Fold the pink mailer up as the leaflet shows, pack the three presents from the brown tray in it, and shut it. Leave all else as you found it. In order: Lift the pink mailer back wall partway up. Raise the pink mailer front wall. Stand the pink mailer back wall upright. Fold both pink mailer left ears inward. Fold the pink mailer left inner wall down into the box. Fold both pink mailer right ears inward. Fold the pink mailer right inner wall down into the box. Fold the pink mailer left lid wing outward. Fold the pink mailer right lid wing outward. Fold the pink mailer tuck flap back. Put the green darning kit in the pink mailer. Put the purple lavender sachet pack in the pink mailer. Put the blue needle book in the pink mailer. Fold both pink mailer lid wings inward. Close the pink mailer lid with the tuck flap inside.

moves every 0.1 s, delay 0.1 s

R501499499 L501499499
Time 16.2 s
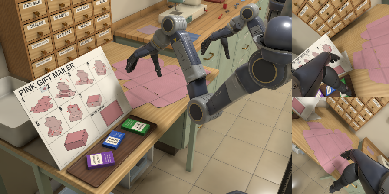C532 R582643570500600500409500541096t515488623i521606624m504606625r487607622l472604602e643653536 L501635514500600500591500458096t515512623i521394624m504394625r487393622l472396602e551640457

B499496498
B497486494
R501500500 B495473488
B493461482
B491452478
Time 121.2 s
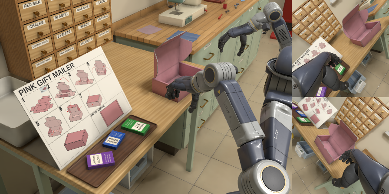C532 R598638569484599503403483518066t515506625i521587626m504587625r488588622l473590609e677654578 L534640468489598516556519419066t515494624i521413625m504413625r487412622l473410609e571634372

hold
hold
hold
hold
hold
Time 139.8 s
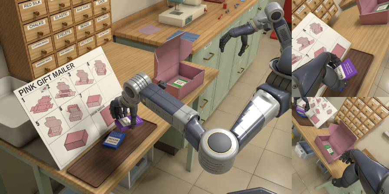C532 R599638570483599503403483518066t515506625i521587626m504587625r488588622l473590609e677654578 L489662475500600500550500414052t516488624i521420625m504420625r487421621l472424609e545625390

L533495542500491499500
L533495541500490499500
L533495541500490500500e483491524
L533494541500490500500e481490530
L533495542501490500500e481492536
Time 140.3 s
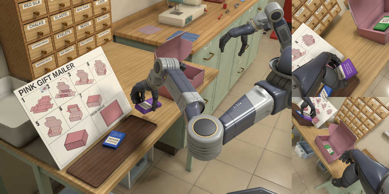C532 R599638570483599503403483518066t515506625i521587626m504587625r488588622l473590609e677654578 L507660499500600500565500424053t515488624i521420625m504420625r487421621l472424609e537621402

L533495542501490500500e482494541
L533495541500491500500e483492548
L533496541500492500500
L532496541500493500500
L533497541500496500500e495495552
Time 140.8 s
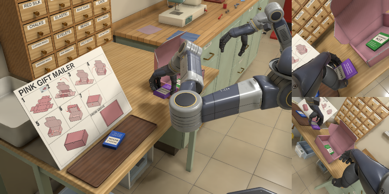C532 R599638570483599503403483518066t515506625i521587626m504587625r488588622l473590609e677654578 L524657522500600500577500436053t515488624i521420625m504420625r487421621l472424609e529618428

L533499541500498500500e499493551
L533499541e504496553
L531500541e508499551
L524501544e511497548
L514503548e515496548
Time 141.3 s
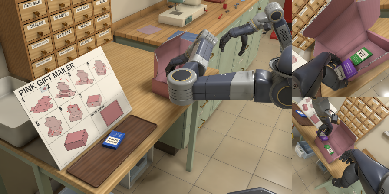C532 R599638570483599503403483518066t515506625i521587626m504587625r488588622l473590609e677654578 L541658546500600499578500437053t515488624i521420625m504420625r487421621l472424609e531615457

L505507549e517499543
L498512545
L495525531
L496537514
L497535503e504516501
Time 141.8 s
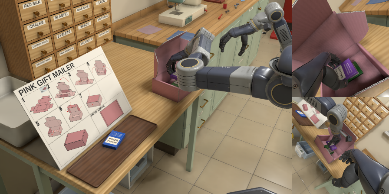C532 R599638570483599503403483518066t515506625i521587626m504587625r488588622l473590609e677654578 L541669567500600499578499437053t515488624i521420625m504420625r487421621l472424609e540619474

L498525499
L500512499
hold
hold
hold
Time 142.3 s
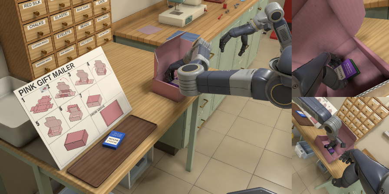C532 R599638570483599503403483518066t515506625i521587626m504587625r488588622l473590609e677654578 L541676567500600500578500437053t515488624i521420625m504420625r487421621l472424609e540622474

hold
hold
L500499497
L499499497
hold
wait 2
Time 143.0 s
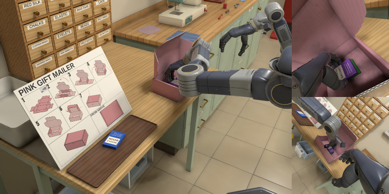C532 R599638570483599503403483518066t515506625i521587626m504587625r488588622l473590609e677654578 L540676567500600500578500437053t515488624i521420625m504420625r487421621l472424609e540622473

Lt499491499i500505499m500503499r500501500
Lt501500500i500501500m500501500r500501500
Lt500501500i500498500m500498500r500498500l500498500
Lt500502500i500497500m500497500r500497500l500497500
Lt500503500i500496500m500496500r500495500l500495500
Lt500506500i500493500m500493500r500493500l500489500
Lt500504500i500495500r500494500l501490500
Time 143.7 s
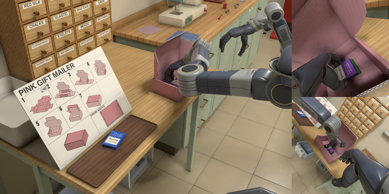C532 R599638570483599503403483518066t515506625i521587626m504587625r488588622l473590609e677654578 L540676567500600500578500437060t516492624i521417625m504417625r487417621l472420609e540622473

Lm500496500l501494500
Lt499500500
Ll500498500
hold
hold
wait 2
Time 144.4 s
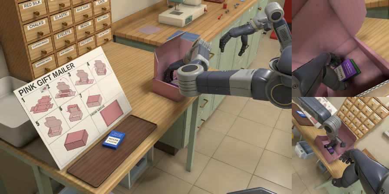C532 R599638570483599503403483518066t515506625i521587626m504587625r488588622l473590609e677654578 L540676567500600500578500437068t515495624i521412625m504412625r487412621l473411609e540622473

L501487498
L503465497
L504456488e492479493
L504463473e487483482
L503476460e484492471
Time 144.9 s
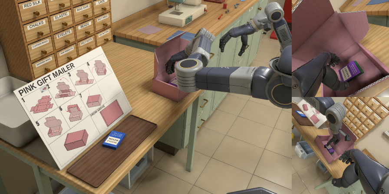C532 R600638570483599503403483518066t515506625i521587626m504587625r488588622l473590609e677654578 L542660561500600500578500437068t515495624i521412625m504412625r487412621l473411609e536615469

L500488451e483500461
L492496448e484504454
L481499451e487502452
L473500454e491504451
L469501456e495506450
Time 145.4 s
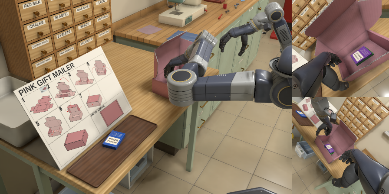C532 R599638570483599503403483518066t515506625i521587626m504587625r488588622l473590609e677654578 L534657535499600500578501437068t515495624i521412625m504412625r487412621l473411609e529616444

L467502457500499499500e499504451
L466502458500498500500e502503453
L466503459500496500500e505505456
L465505460500495500500e508507461
L464506461500494500500e509504465
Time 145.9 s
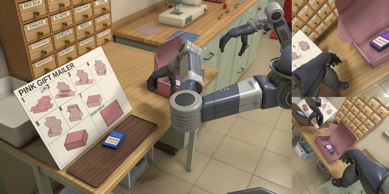C532 R599638570483599503403483518066t515506625i521587626m504587625r488588622l473590609e677654578 L515659512500600501581500441068t515495624i521412625m504412625r487412621l473411609e531619418

L464507461499493500500e510504468
L464506462500493500500e511504471
L464506462500494500500e512504472
L464507461500494500500e512504476
L464507462500493501500e511504480
